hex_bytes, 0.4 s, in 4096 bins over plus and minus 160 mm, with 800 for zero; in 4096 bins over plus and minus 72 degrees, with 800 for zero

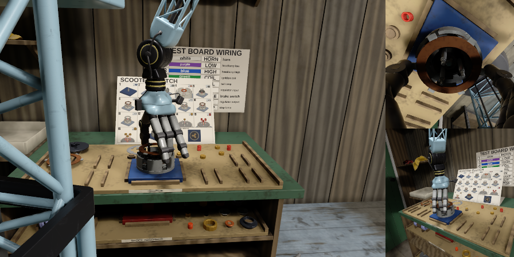R -102 304 835, 1 100 -1, 60 -2 -80, 116, tips 0 -72 176, 30 114 166, 0 67 178, -30 106 171. Camera 405, 1 28 96, 100 -4 0

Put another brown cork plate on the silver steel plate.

7F680382B814803800559800800800800800800800800800800800800
